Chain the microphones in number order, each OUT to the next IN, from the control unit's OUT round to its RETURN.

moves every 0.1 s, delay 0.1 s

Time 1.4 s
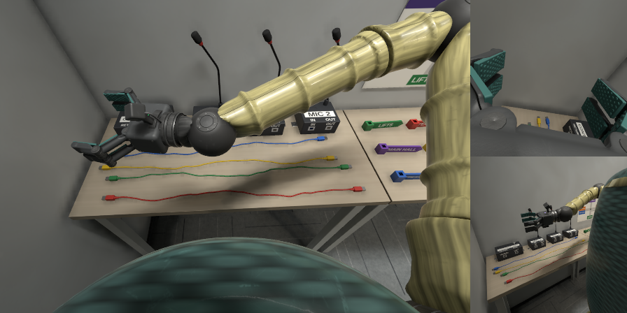C552 R430574328401507516514486598112e598541357

hold
B497500494
B489500479
B481501461
R502498497 B477501451
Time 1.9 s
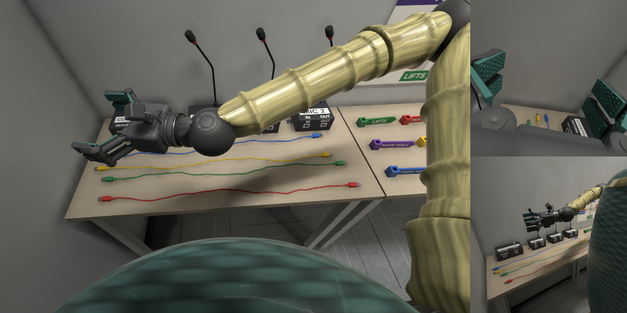C552 R430574328401507515514486598112e598541356

B478501454
B483501467
hold
R498501501
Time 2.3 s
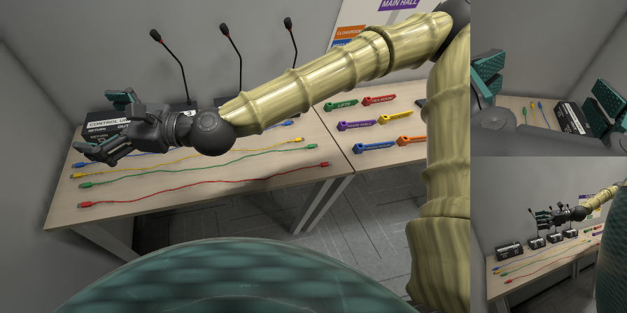C552 R430574328401507516514486598112e598542358

R498501502
hold
hold
hold
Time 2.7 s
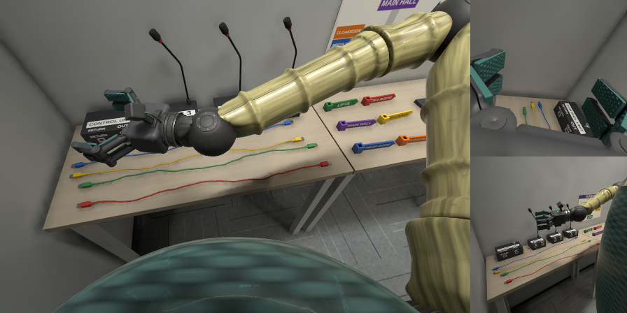C552 R430574328401507516514486598112e598541357

hold
hold
R500500500500500500460
R498505502499502499460
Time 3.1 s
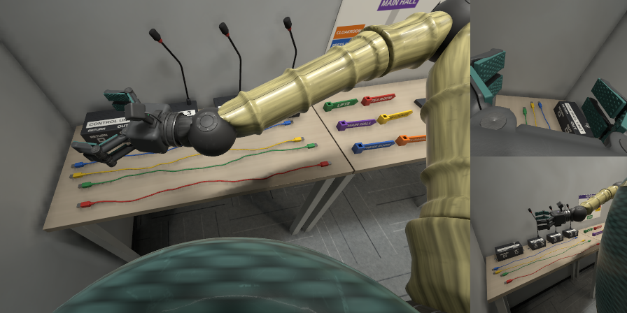C552 R430574328401507516514486598111e598541357

R495511505499505497460
R491518508498509495460
R489525511497512494460
R487531514496514493475
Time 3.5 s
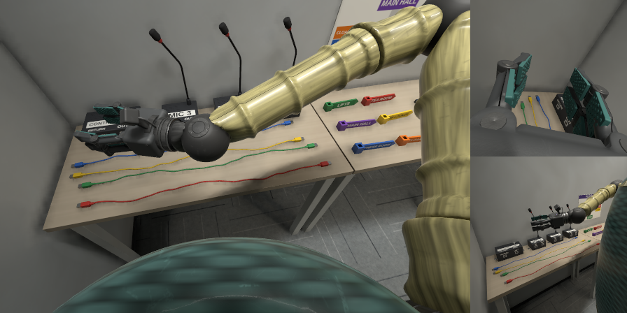C552 R427581332404513526525488596046e589538359

R486533516495515492500
R486534516494516491500e452486506
R486534517493516491500
R485534517493516492500
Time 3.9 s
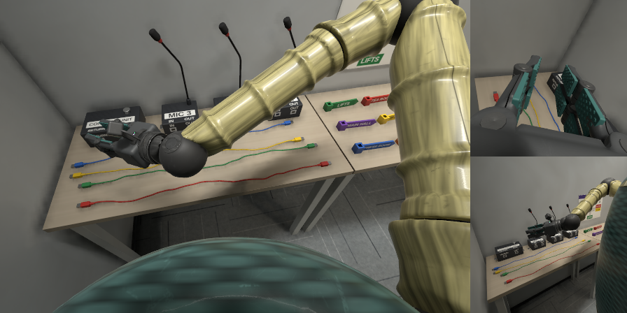C552 R420597340416529547547492588033e571534362

R485534519493516493500
R485534519492516493500
R486534519491515493500
R486534519491515493500e461508502
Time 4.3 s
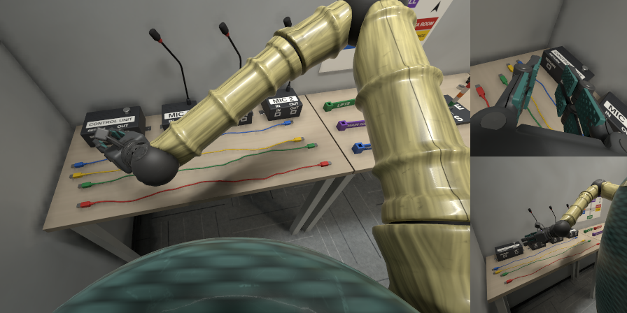C552 R414612348432543559564496576033e553538364

R486533520491515494500
R486531518491514494500
R488527516492512495500
R492519512494509497500
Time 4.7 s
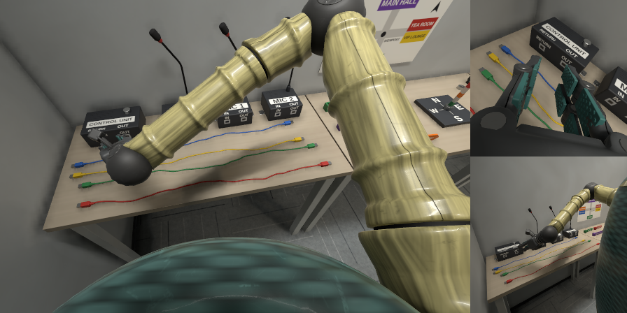C552 R409623355446554565577499564033e540543365

R495513508496506498500
R497506504
hold
hold
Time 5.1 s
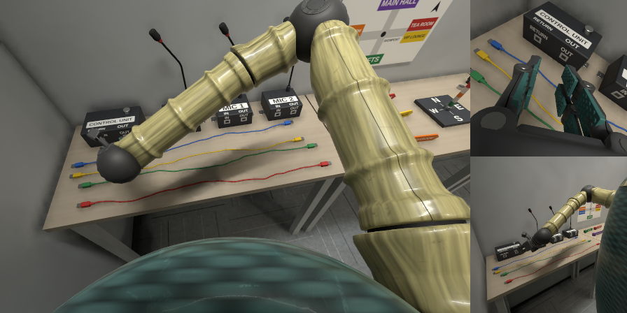C552 R407627357451557565580500560033e537545365

hold
R497499501500497501517
R492499501501494501500
R487500502501490501500
R482500502502487501500
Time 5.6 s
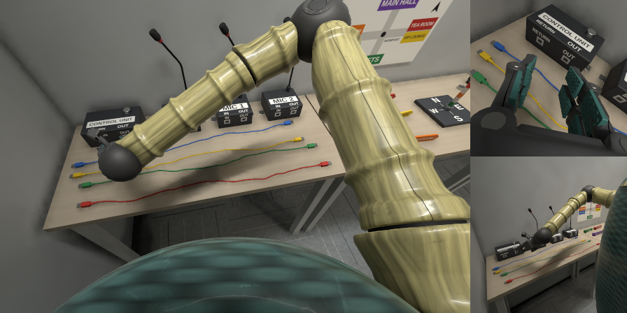C552 R405627357446556563576500565050e538546365

R479500503502484502500
R478502502501482502500
R478503503501481502500e506503501
R477504503502481503500e506505502
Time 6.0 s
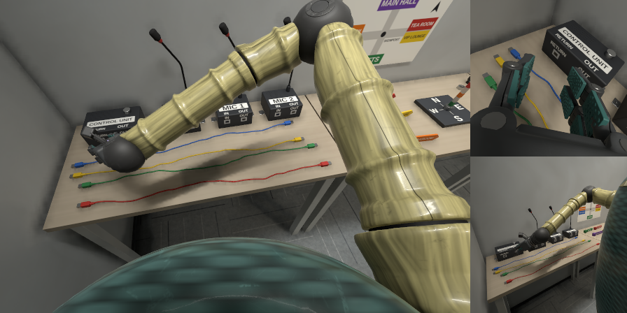C552 R396627358432554550559500581050e540547366

R477504503502481503500
R477506503501481503500
R477507504501481503500
R477508504501481503500
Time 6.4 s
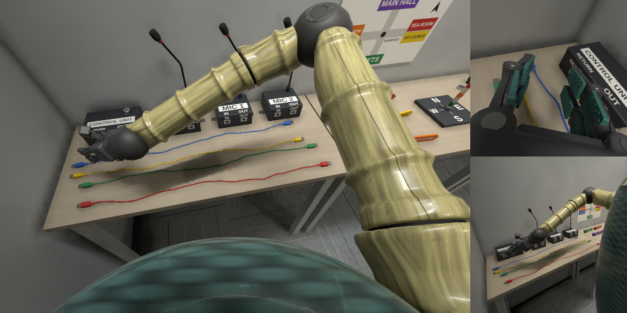C552 R385630360418549527531500595050e540551366

R477509504500482503500
R477510504500482503500
R477512504500481503500
R477513504500481503500
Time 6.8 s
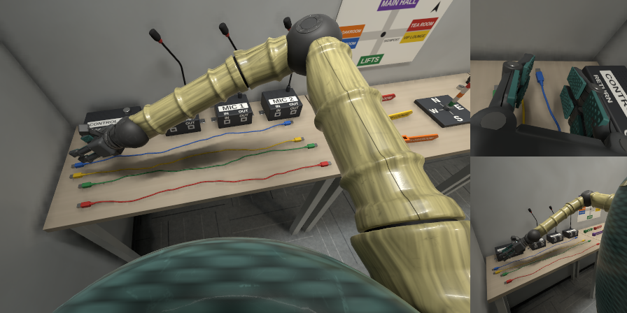C552 R376634361412546507508500600050e535556367

R479512504500483503500
R481511503500485503500
R487509502500489502500
R492507501500493501500
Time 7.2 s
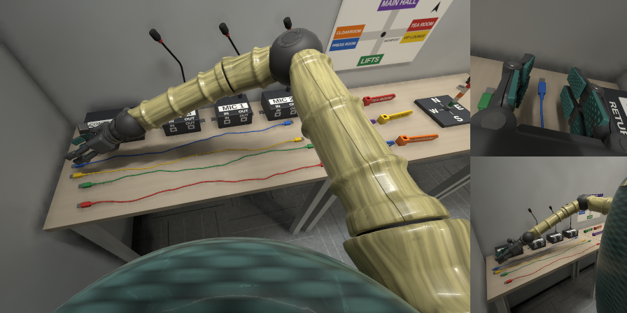C552 R367639363411543486484500599050e527562366

R496502501
hold
R500500500500500500500
hold
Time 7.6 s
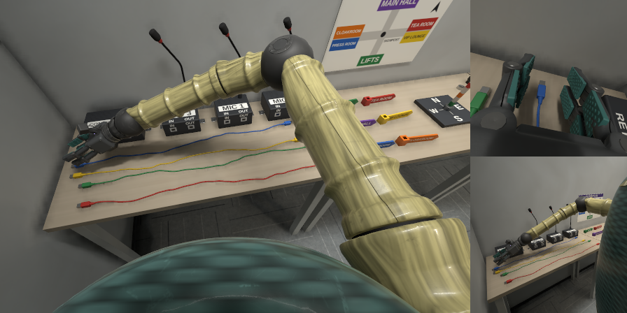C552 R366640363411542482480500598050e526563366

R500501500500500500480
R499505500500498500500
R498510500500495500500
R495518500500494500500
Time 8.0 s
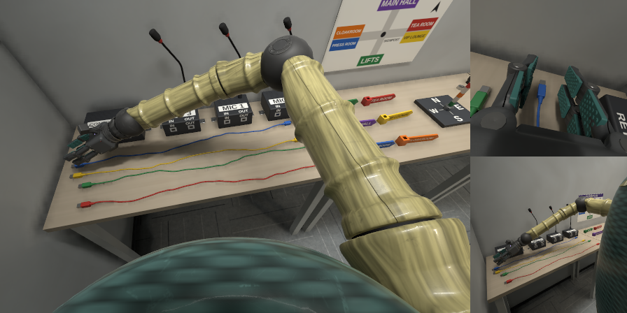C552 R366643363412542479477500597030e524565366

R493522500500495500500
R493519498
R495513498
R498506499
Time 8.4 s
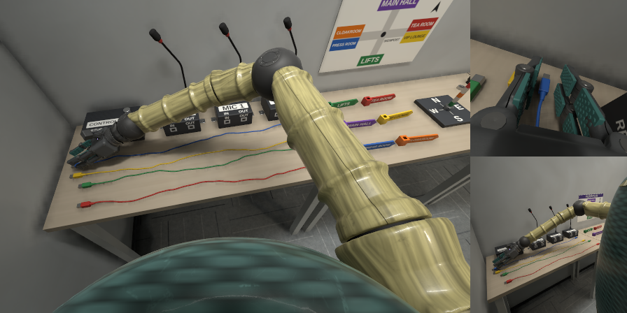C552 R363650362413542475472500596030e520571365

hold
R500500500
R500500500500500500470
hold
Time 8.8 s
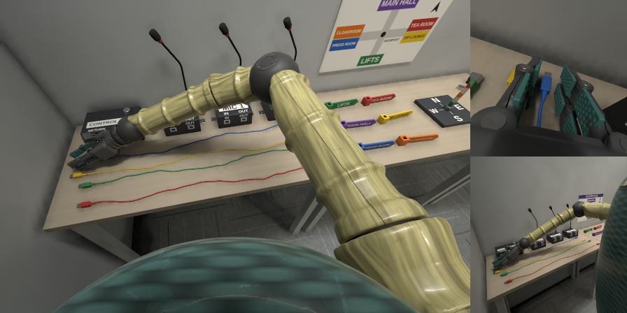C552 R363651362413542475472500596030e520572365

hold
hold
R500498500
R500491499500502500500
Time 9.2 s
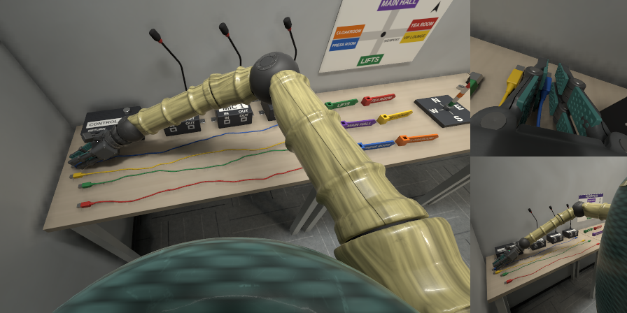C552 R363651362413542475472500596014e520571365

R502483498500504500500
R506479497500509500500
R510479496500514500500
R514484495500518500500
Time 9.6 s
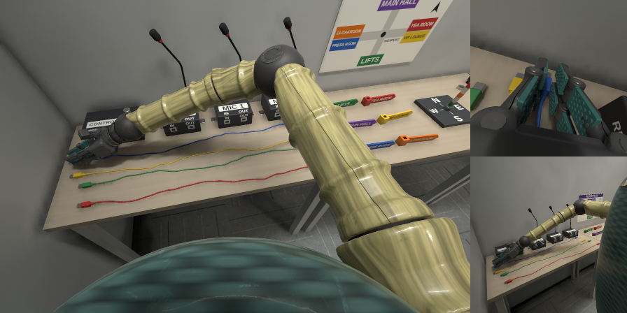C552 R364644362411542484482500598014e526566366

R517490496500519500500
R517494497500519500500e522513504
R516495497500519500500e518515503
R516495496500519500500e514517502
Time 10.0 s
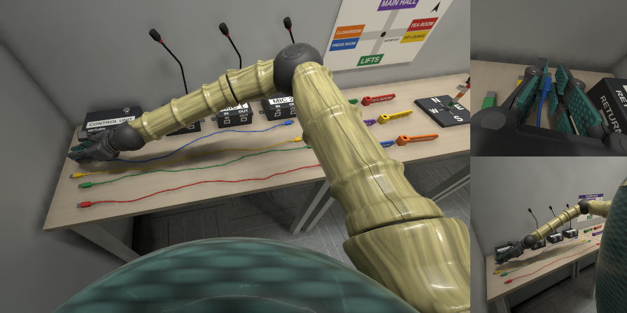C552 R372639360410543512514500599014e535570368

R516495497500520501500e509516501
R516497498500520500500e503517500
R515497499500520500500e501515500
R515499500500519500500
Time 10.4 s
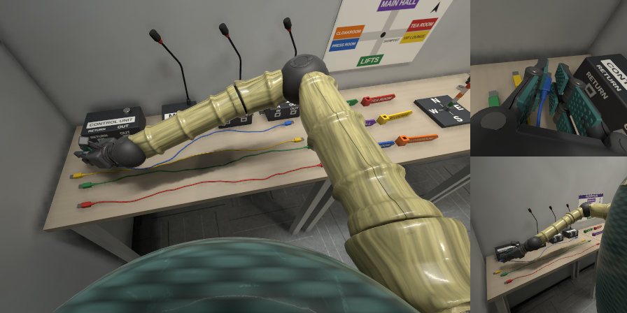C552 R378637359416543534538500592014e538577368

R515499501501519500500
R515500502501520500500
R514502502500520500500
R514502503500520500500
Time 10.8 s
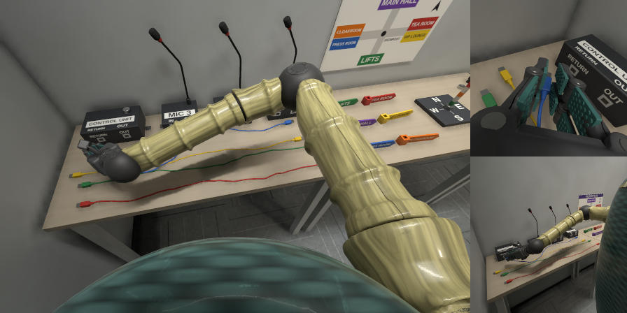C552 R386636360431542559565501576014e535582367

R515503504500520500500
R515503504500520500500
R514503505500520499500
R514504506500520499500
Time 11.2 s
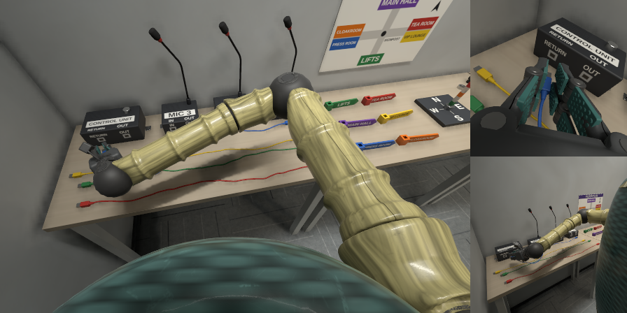C552 R392637362448542574582501557014e529587366

R514505506501520500500
R513508510501519500500
R511510514500517500500
R507510515500513500500
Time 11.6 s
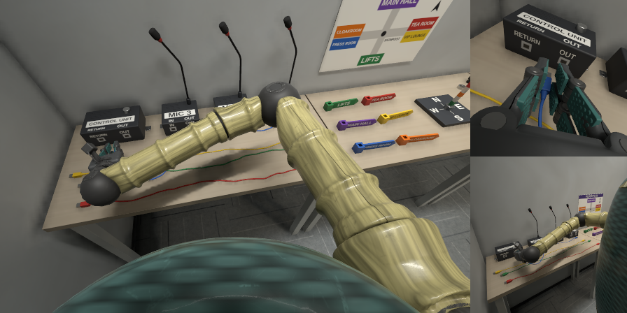C552 R398640365471542586595501532014e523593364

R504509513500508499500
R502506508500504499500
hold
hold
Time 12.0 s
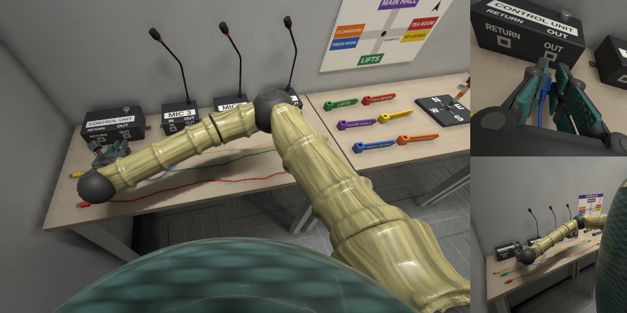C552 R400643370481542588598500522014e522595363

hold
hold
R497499508
R495499516500499500500
